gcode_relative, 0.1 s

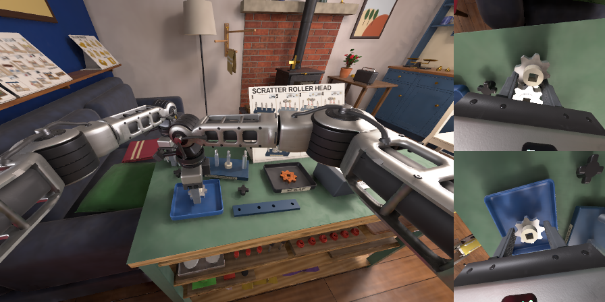R 431 84 40, 0 0 -100, 99 12 0, 57. L 614 197 19, 0 0 -100, 99 -15 0, 44. Base. Head -1 36. Camera 128 -1 414, 80 -1 -59, -2 -100 0

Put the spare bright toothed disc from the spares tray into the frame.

T1 G91 G1 X12.4 Y-4.4 Z16.4 A0.0 B-0.1 C-1.3 S44.2
T2 G91 G1 X0.0 Y0.0 Z0.0 A0.0 B0.0 C0.0 S31.7
